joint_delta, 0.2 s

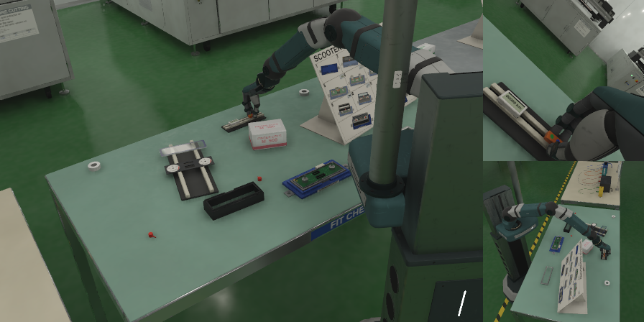R joints -32 69 61 11 0, 681 413 27, 2 2 -100, 85 53 3, 9, tips 15 34 125, 24 58 126, 7 58 126. Torso joints 662. Base. Camera -883 443 871, 83 1 -56, -3 -100 -7

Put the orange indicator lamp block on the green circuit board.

R500500500500500491t500507498i499497499m499496499 B500500500
